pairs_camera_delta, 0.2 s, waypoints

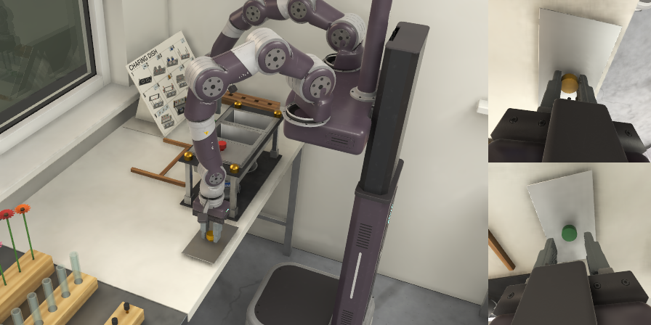R -117 -189 2107, -3 83 55, 40 -49 77, 46. L -96 210 1578, -4 83 55, 92 25 -31, 27. Base. Camera 1861, 4 -83 -55

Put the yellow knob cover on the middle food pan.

R: position x=+0 y=+0 z=+0 | L: position x=+0 y=-10 z=-7 rotation rx=+0.0 ry=+0.0 rz=+0.1 grip=-6 | base forward=+0 left=+0 turn_left=+0.0
